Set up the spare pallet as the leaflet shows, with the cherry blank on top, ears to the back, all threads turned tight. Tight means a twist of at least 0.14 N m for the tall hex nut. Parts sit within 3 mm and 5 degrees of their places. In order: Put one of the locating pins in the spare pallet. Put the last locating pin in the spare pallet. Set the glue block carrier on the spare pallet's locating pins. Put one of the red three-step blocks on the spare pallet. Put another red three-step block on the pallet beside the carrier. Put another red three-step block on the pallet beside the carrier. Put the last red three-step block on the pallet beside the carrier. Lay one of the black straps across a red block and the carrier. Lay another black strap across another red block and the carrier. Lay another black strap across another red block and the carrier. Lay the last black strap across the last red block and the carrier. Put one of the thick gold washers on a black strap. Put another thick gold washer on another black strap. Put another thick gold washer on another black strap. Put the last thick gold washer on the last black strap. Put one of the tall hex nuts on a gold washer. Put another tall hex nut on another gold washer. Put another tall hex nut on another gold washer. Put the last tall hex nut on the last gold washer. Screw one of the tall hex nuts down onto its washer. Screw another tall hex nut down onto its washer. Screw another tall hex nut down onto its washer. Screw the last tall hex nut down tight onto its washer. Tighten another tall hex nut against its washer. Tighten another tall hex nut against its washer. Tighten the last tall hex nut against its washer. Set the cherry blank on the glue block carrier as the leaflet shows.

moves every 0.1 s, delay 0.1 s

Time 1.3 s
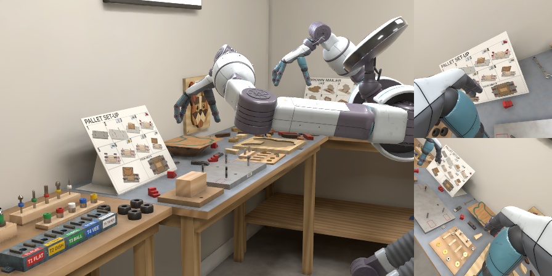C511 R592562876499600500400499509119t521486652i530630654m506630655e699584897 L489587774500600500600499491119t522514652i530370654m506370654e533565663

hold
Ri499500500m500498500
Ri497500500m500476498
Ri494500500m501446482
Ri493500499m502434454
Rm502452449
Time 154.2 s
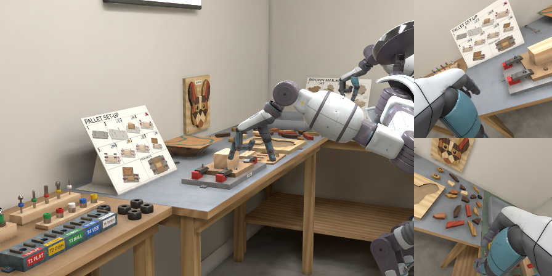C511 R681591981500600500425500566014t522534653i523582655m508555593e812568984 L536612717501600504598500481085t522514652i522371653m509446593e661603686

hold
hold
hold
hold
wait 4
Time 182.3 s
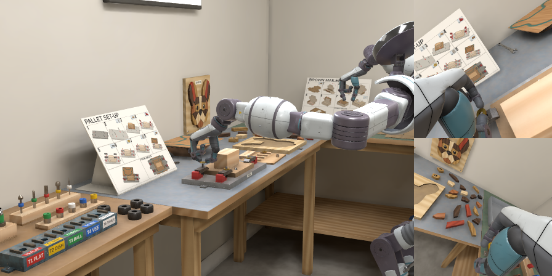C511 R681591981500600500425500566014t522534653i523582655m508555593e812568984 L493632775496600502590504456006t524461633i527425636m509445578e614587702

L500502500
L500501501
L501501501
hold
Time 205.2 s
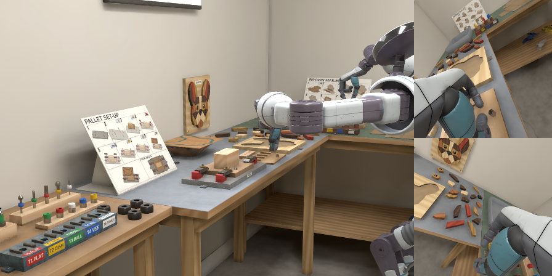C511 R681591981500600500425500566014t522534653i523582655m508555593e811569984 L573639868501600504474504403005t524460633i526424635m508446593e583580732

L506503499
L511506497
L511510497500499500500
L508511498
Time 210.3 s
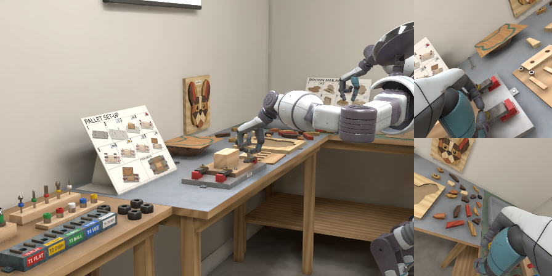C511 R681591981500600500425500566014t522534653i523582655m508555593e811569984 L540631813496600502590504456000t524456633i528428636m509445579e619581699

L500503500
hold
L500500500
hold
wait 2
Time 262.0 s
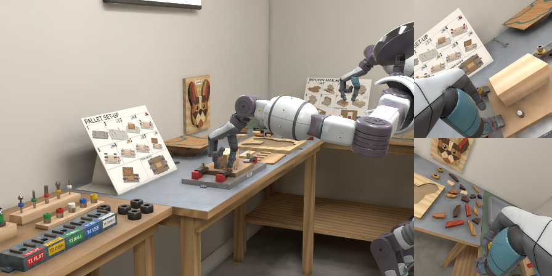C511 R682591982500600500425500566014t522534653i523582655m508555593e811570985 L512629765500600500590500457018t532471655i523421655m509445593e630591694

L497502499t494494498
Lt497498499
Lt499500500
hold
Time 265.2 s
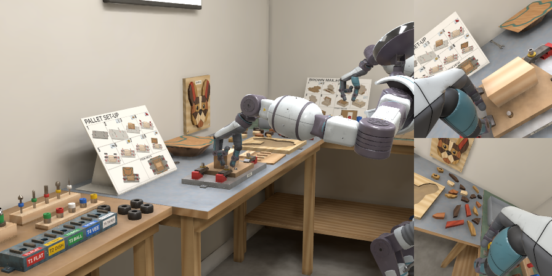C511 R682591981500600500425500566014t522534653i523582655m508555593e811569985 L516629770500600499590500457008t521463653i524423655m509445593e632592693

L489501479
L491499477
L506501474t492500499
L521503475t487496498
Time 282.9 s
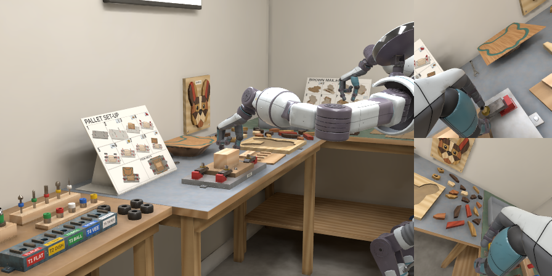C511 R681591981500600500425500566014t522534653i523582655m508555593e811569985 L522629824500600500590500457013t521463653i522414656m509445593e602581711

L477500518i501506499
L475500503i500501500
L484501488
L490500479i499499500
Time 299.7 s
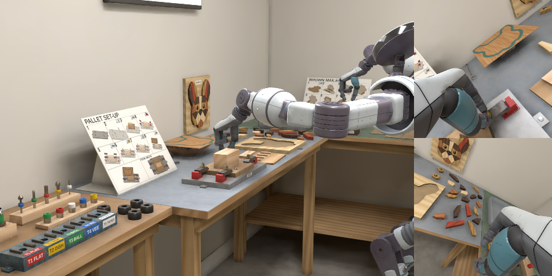C511 R681591981500600500425500566014t522534653i523582655m508555593e811569984 L517630823499600500586500449000t524455653i524428655m509444579e601580713

Lt500466485i507535483
Lt499483494i503518494
L501500501500501500500t500501500i500501500
Li500499500
Lt500501500
Li500500499
Lt500501500i500500499
L500496501t500506499i500496499m500500502
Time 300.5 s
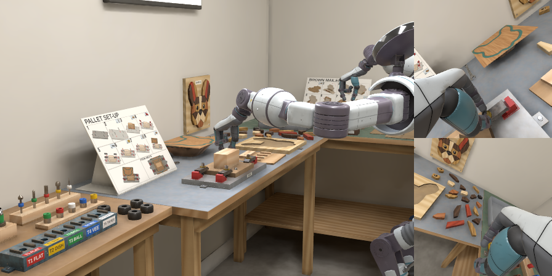C511 R681591981500600500425500566014t522534653i523582655m508555593e811569984 L517630823499600500586500448002t524457653i524426655m509444579e601580713

L500490500t498507500i499495500m500502505
L500487499500494500500t498504500m500504507
L500488498500485500500i500499500m500501505
L500491497500480500500i500501500m500500503
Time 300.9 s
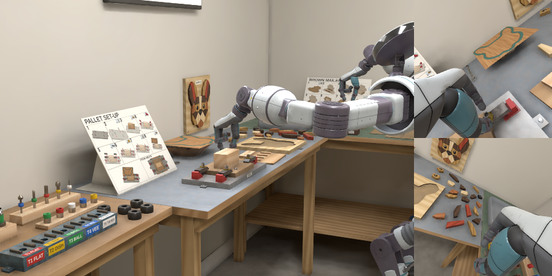C511 R681591981500600500425500566014t522534653i523582655m508555593e811569984 L517627823499600500587500451009t523463653i523421655m509446583e601579713

L500495496500479500500m500500503
L500499495500483500500t499500500m500500503
L500502496500490500500m500500503
L500503498m500500503
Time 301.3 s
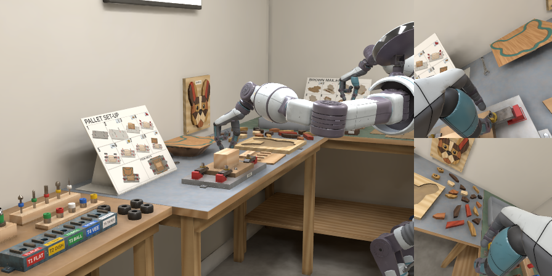C511 R681591981500600500425500566014t522534653i523582655m508555593e811569984 L517624822500600500597500476008t522463653i523422655m509447588e599579714

Lm500500503
Lm500500503
Lm499499502
hold
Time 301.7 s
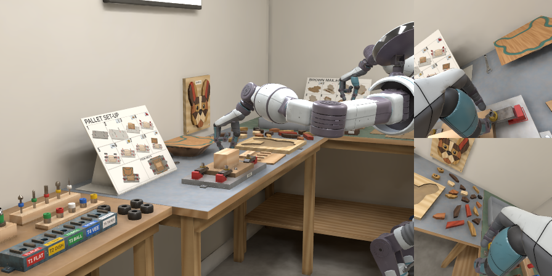C511 R681591981500600500425500566014t522534653i523582655m508555593e811569984 L517625821500600500598500479008t522463653i523422655m509446592e599579714

L500502502500501500500m500499501
L500505505500503500500
L500508506500504500500
L500510505500503500500
L500509503500502500500
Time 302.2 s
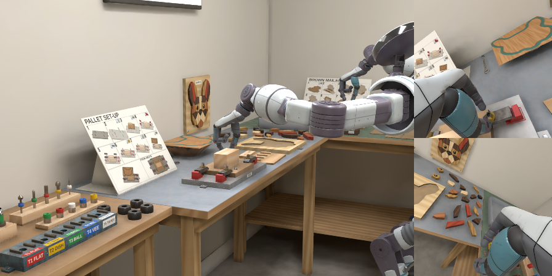C511 R681591981500600500425500566014t522534653i523582655m508555593e811569984 L517627823500600500597500476009t522463653i523422655m509446593e598579715

L500507501
L500504500
hold
hold
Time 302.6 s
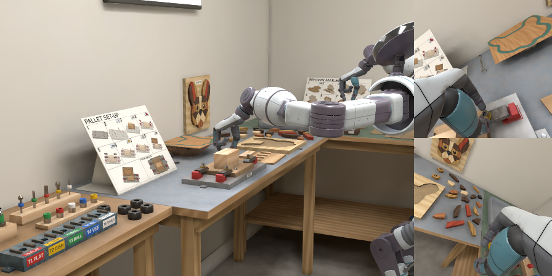C511 R681591981500600500425500566014t522534653i523582655m508555593e811569984 L517630823500600500597500474009t522463653i523422655m509446593e598579715

hold
Lt500497500i501503500
Lt500496500i501504500
Lt500496500i501505500
Lt500496500i500504500
Lt500496500i500504500
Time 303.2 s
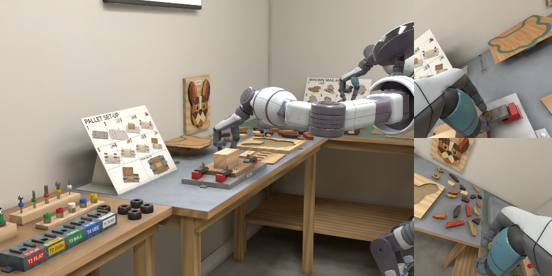C511 R681591981500600500425500566014t522534653i523582655m508555593e811569984 L517630823500600500597500474003t522459653i524425655m509446593e598579715

Lt500496500i500499500
Lt500495498i501507498m500500499
L500501500500501500500t502481493i504521492m500500497
L500500500500508500500t504469486i506533484m500501496
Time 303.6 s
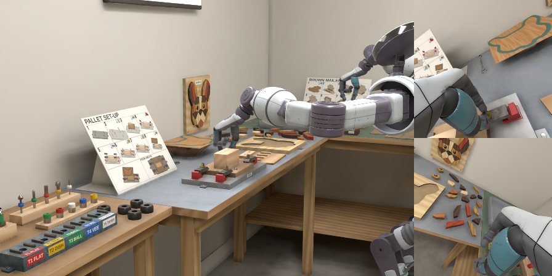C511 R681591981500600500425500566014t522534653i523582655m508555593e811569984 L517630823500600500597500474000t522456653i524427655m509445592e598579715

L501500500500515500500t505466484i507535482m500500496
L501500500500519500500t504466485m500500496
L500499500500519500500i507535483m500500496
L500499500500519500500m500500496
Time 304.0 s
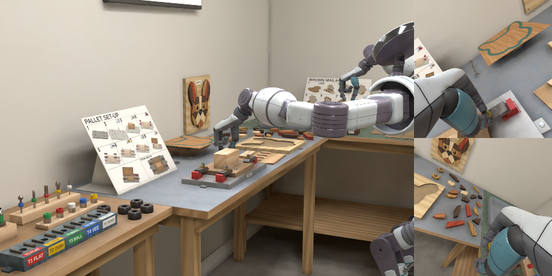C511 R681591981500600500425500566014t522534653i523582655m508555593e811569984 L517630823499600500589500455000t523455652i524428654m509446587e600579713

L500500500500519500500m500500496
L500500500500514499500
L501500501500508499500m500500496
L501500501500505500500
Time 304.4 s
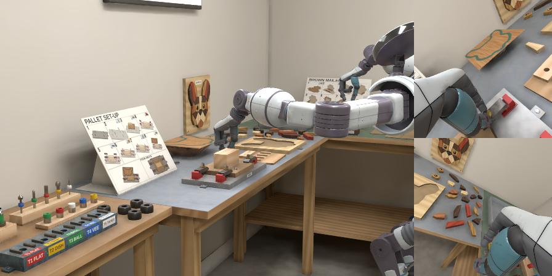C511 R681591981500600500425500566014t522534653i523582655m508555593e811569984 L517630823500600499577500436000t525455652i524428655m509446583e601579712

L501500501500505500500
L501500501500505499500t500467485i507536482m500499498
L501500501500505499500
L501500501500505500500
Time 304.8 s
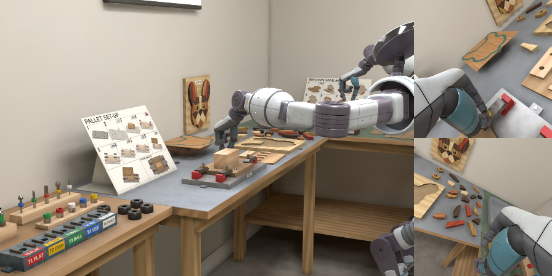C511 R681591981500600500425500566014t522534653i523582655m508555593e811569984 L517630823500600500573500432000t525455652i524428655m509445579e601579712

L501500501500505500500
L501500501500505500500
L501500501500505499500
L501500501500505499500
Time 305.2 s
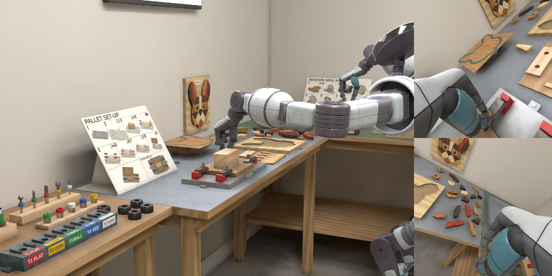C511 R681591981500600500425500566014t522534653i523582655m508555593e811569984 L517630823499600500568501427000t525455652i524428655m509444579e601579712

L501500501500505499500
L501500501500505500500t498467485
L500500500500500500500
hold
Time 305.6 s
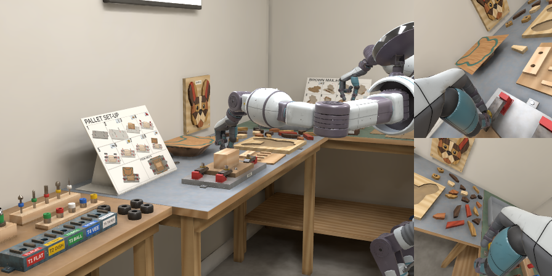C511 R681591981500600500425500566014t522534653i523582655m508555593e811569984 L517630823499600500564500423000t525455652i524428655m509444579e601579712

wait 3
Lt498471487i506533484
Lt499486495i503516494
Lt500501500i499500500
Li499500500
Li500499500
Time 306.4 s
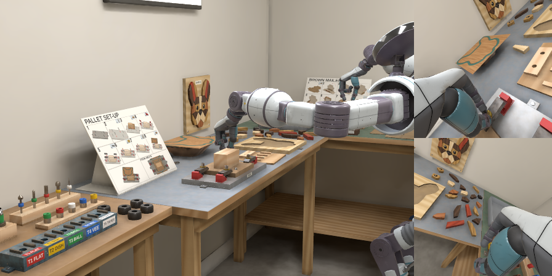C511 R681591981500600500425500566014t522534653i523582655m508555593e811569984 L517630823499600500565500424000t525456653i524427655m509444579e601579712

L500499500t499500500
L501492500t499501500i500499500
L502484499500498500500t500504499i500496499
L508477495500492500500
L515476490500484500500t499503500m500500502
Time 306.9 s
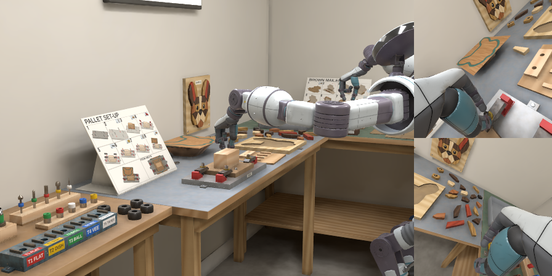C511 R681591981500600500425500566014t522534653i523582655m508555593e811569984 L517627823500600500566500425003t525458653i524425655m509444579e601579712

L523480485500476500500t498502501m500500508
L529487481500471500500t497501501
L532494479500469500500t498501501i500500501m500500506
L531500479500469500500e517502487
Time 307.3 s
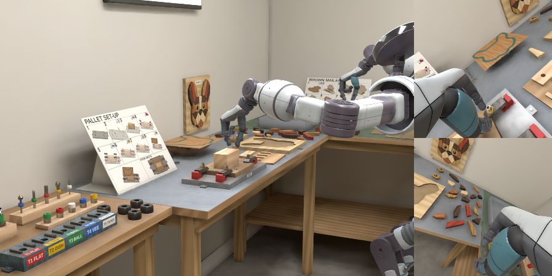C511 R681591981500600500425500566014t522534653i523582655m508555593e811569984 L526619817500600500586500448008t523462653i524421654m509445585e608578707

L528507481500472499500m500500503e513502491
L524512484500478499500
L516515490499487499500m499500503
L507513496m499500503
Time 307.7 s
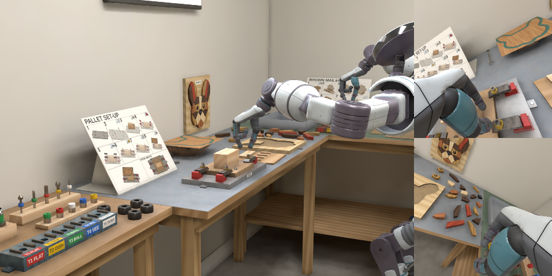C511 R681591981500600500425500566014t522534653i523582655m508555593e811569984 L538621810500600501599501485009t522462654i524421655m509445589e615578702

L502508499t499500500m500500502
Lm500500502
L500501500m500501502
L500500500500500500500m500501501
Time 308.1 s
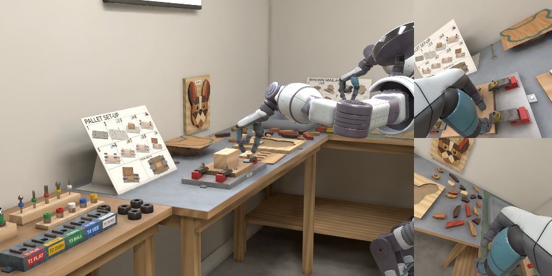C511 R681591981500600500425500566014t522534653i523582655m508555593e811569984 L540624808500600500599500490009t521462654i524421655m508445592e616577701

L500501501
L501504506500499500500
L502507511
L501511511
L501512507
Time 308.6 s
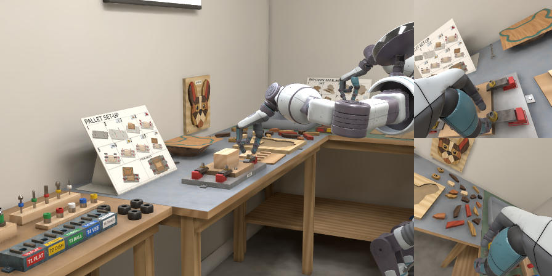C511 R681591981500600500425500566014t522534653i523582655m508555593e811569984 L540625811500600500600500490009t521462654i524421655m508446593e614577703

L501511503
L500507500
hold
hold
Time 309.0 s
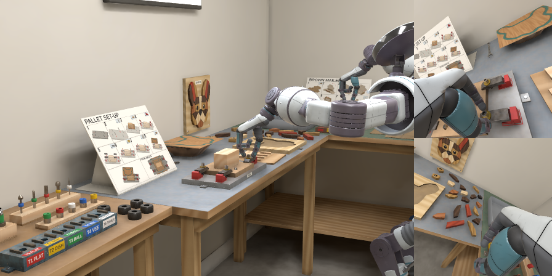C511 R681591981500600500425500566014t522534653i523582655m508555593e811569984 L540630812500600500600500490009t521462654i524421655m508446593e612577704

hold
Lt500495500i500504500
Lt500494500i500506500
Lt500494500i500506500
Lt500494500i501506500
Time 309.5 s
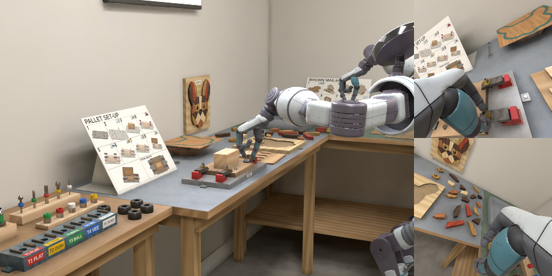C511 R681591981500600500425500566014t522534653i523582655m508555593e811569984 L540630812500600500600500490003t521459654i524424655m508446593e613577703

Lt500495500i500501500
Lt501487496i502515495m500500498
Lt503474489i505529488m500500496
L500501500500501500500t505464482i508539480
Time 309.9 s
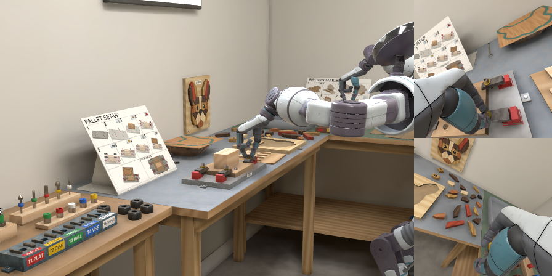C511 R681591981500600500425500566014t522534653i523582655m508555593e811569984 L540630812500600500600500490000t521455654i524427656m509446592e613577703

L500500500500507500500m500500496
L500500501500515500500t505463483i506538481m500500496
L500499500500519500500m500500496
L500499500500520500500m500500496e512501492
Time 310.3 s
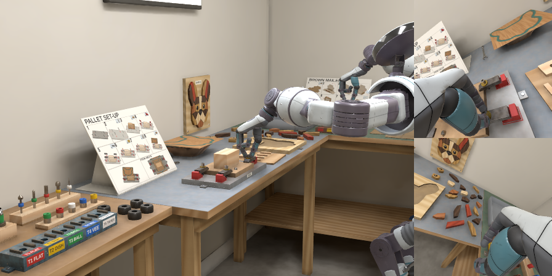C511 R681591981500600500425500566014t522534653i523582655m508555593e811569984 L540630812500600500597500477000t521455653i524428655m509446586e614577702

L500500500500519500500
L500500500500519499500m500500496
L500500500501517499500
L500500501501515499500m500500497
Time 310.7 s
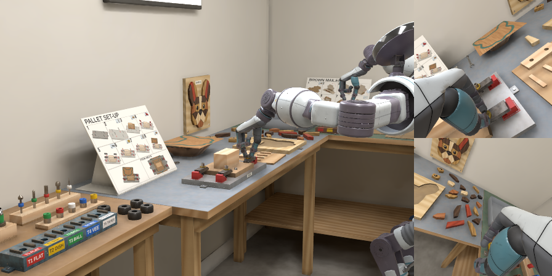C511 R681591981500600500425500566014t522534653i523582655m508555593e811569984 L540630812500600499588500452000t522454653i524428655m509446582e618577700

L500500501500510500500m500499498
L500500501500507500500
L500500501500505500500
L500500501500505499500
